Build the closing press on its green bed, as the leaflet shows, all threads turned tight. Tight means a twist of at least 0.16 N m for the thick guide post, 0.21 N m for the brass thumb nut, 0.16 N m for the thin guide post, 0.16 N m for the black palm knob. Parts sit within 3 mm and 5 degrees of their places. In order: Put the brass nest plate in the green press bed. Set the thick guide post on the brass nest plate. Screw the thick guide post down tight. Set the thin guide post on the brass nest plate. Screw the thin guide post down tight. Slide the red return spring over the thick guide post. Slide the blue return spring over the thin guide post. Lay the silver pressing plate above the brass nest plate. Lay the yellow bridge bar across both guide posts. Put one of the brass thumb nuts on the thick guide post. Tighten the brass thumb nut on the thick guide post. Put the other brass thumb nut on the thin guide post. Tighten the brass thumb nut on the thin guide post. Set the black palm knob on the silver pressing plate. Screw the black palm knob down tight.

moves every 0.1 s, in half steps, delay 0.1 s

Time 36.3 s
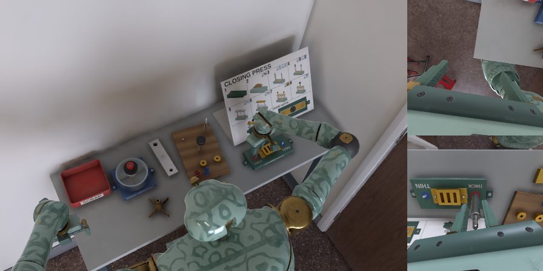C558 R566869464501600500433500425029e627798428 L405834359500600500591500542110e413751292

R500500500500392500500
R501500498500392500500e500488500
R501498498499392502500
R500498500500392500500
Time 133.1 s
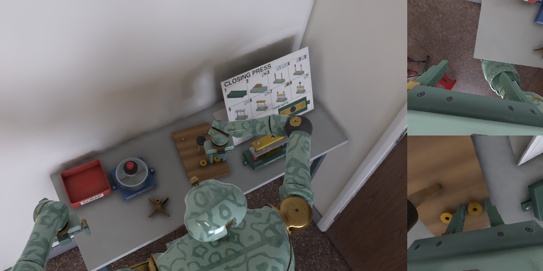C558 R527885460500600500597500523042e591799445 L405834359500600501591500542110e413751292

R501498498500500500460
R501498498500500500460
R500498500500500500467
hold
R501494498
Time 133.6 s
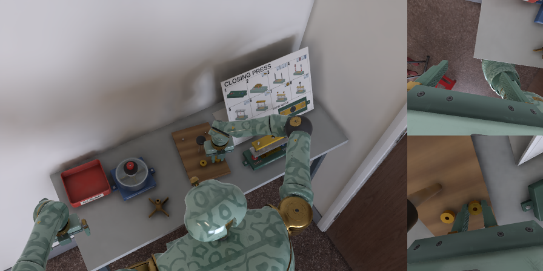C558 R527885460500600500597500523027e591799445 L405834359500600500591500542110e413751292

R503476499
R506452501
R521426502
R542410506500498500500
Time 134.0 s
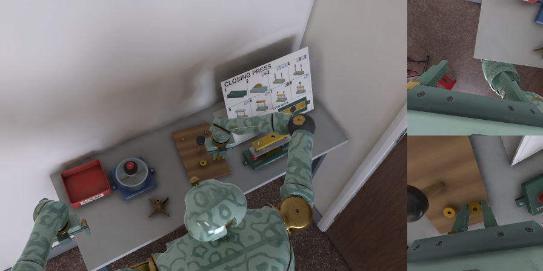C558 R529878460500600501597500523027e593796444 L405834359500600500591500542110e413751292

R559410509498496499500
R571418511498496499500
R582426512498496499500
R588434513
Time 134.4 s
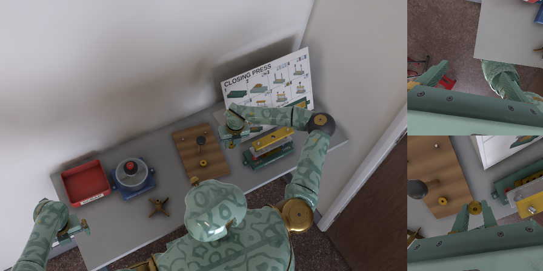C558 R542859463500600501597500526027e606786439 L405834359500600501591500542110e413751292

R590450514500496500500
R588468513
R571488511499498497500
R549502506
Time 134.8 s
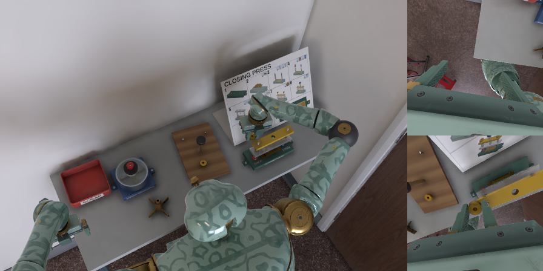C558 R562850467500600500596500528027e624784428 L405834359500600501591500542110e413751292

R526506502e512500490
Re502494496
hold
hold
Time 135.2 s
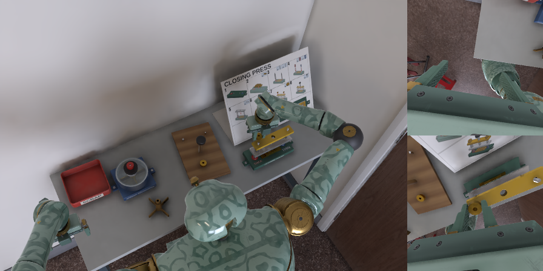C558 R566850467501600500596499528027e625784427 L405834359500600501591500542110e413751292

R503502490
R505506482
R506508485
R503512490
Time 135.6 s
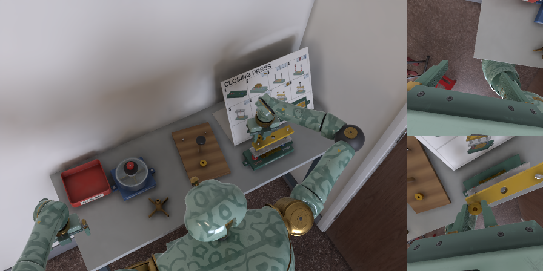C558 R566851465501600501596499528027e626785426 L405834359500600501591500542110e413751292

R501512494
R501510498
R501508498
R501508498
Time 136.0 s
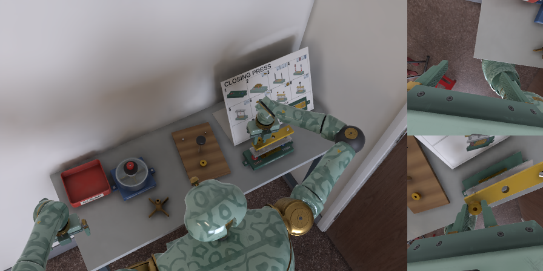C558 R567854464501600500596499528027e627786426 L405834359500600500591500542110e413751292

R500510500
R500510500
hold
hold
hold
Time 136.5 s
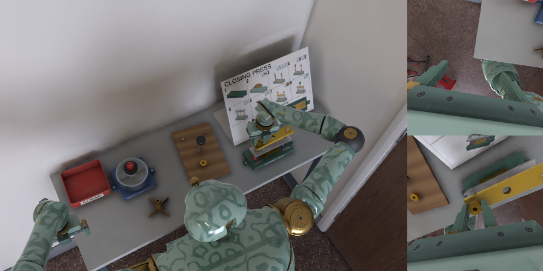C558 R566856464501600500596499528027e627787426 L405834359500600501591500542110e413751292

R502502501500548500500
R502502501500598500500
R502502501500616500500
R502502501500618500500
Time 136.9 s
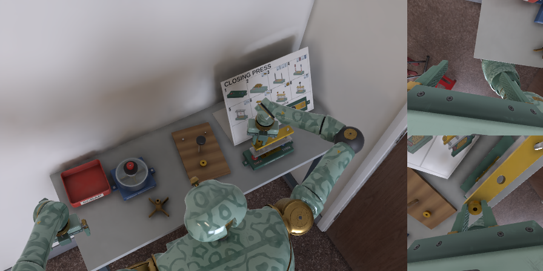C558 R566856464501600500598499482027e627788426 L405834359500600501591500542110e413751292

R503502499500618500500
R503502499500618500500e502504501
R503502499500618500500
R503502499500618500500
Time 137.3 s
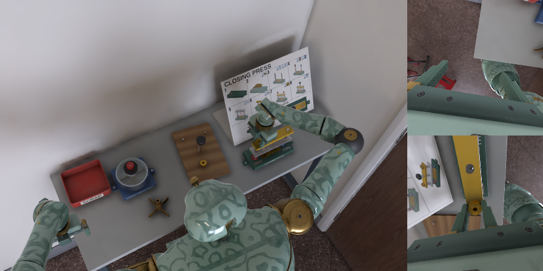C558 R567856464501600500538500407027e628790426 L405834359500600501591500542110e413750292

R503502499500618500500
R501502498500618500500
R501502498500616500500
R501502498500616500500e503502499
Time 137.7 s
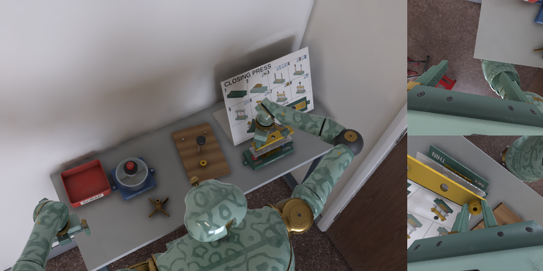C558 R566856464501600500462500408027e628792426 L405834359500600501591500542110e413750292

R501502498500618500500
R501502498500618500500
R503502499500618500500
R501502498500618500500
